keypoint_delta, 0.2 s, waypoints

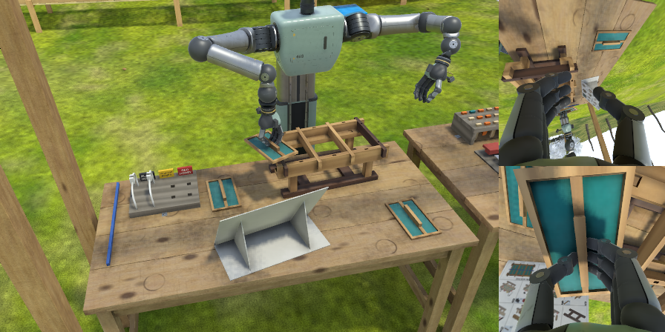R 33 988 1527, 2 100 1, 84 -2 54, 8, tips 0 -12 144, 23 14 146, 0 14 146, -23 13 146. L 700 872 1636, -43 82 -39, 27 -29 -92, 34, tips 0 27 145, 23 -25 146, 0 -25 147, -23 -25 147. Base. Camera 1251, -3 59 81, 100 6 0

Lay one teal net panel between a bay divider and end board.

R499500500508500504494500496t500526485i500484493m500485494r500485493 L499500500500501504502498496t500500500i500500500m500500500r500500500 B500513495
